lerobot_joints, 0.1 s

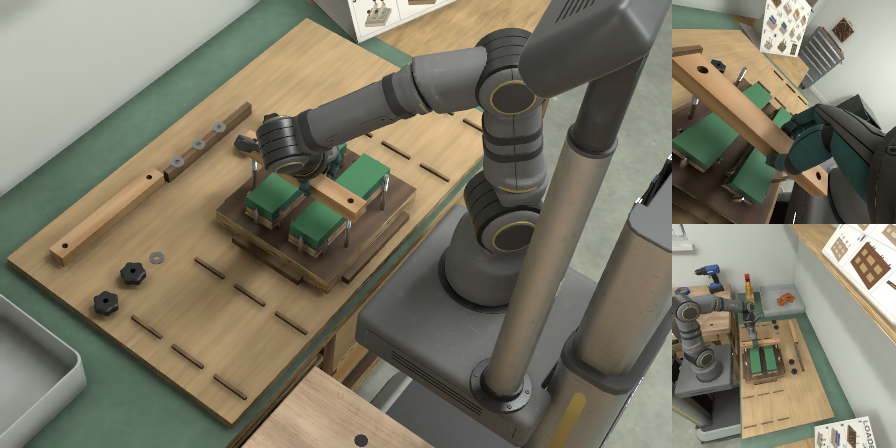R joints -46 2 -9 122 -30 80 140, 336 82 162, 5 -1 -100, -2 -100 1, 24, tips 13 22 104, 18 58 105, 4 59 105. Torso joints 495. Base. Camera -244 928 1326, 34 -53 -78, -80 -59 6
{"j1.pos": -45.5, "j2.pos": 2.3, "j3.pos": -9.4, "j4.pos": 122.2, "j5.pos": -30.4, "j6.pos": 80.2, "j7.pos": 140.2, "grip.pos": 30, "thumb_x.pos": 12.8, "thumb_y.pos": 21.8, "thumb_z.pos": 104.5, "index_x.pos": 17.9, "index_y.pos": 58.1, "index_z.pos": 104.9, "middle_x.pos": 4.0, "middle_y.pos": 58.6, "middle_z.pos": 105.2, "t1.pos": 494.7, "forward.pos": 0.0, "left.pos": 0.0, "turn_left.pos": 0.0}

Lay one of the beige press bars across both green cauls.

{"j1.pos": -45.6, "j2.pos": 2.5, "j3.pos": -9.3, "j4.pos": 122.9, "j5.pos": -30.7, "j6.pos": 79.3, "j7.pos": 140.4, "grip.pos": 11, "thumb_x.pos": 16.4, "thumb_y.pos": 51.8, "thumb_z.pos": 92.4, "index_x.pos": 17.0, "index_y.pos": 40.0, "index_z.pos": 98.4, "middle_x.pos": 4.2, "middle_y.pos": 47.0, "middle_z.pos": 101.2, "t1.pos": 494.7, "forward.pos": 0.0, "left.pos": 0.0, "turn_left.pos": 0.0}
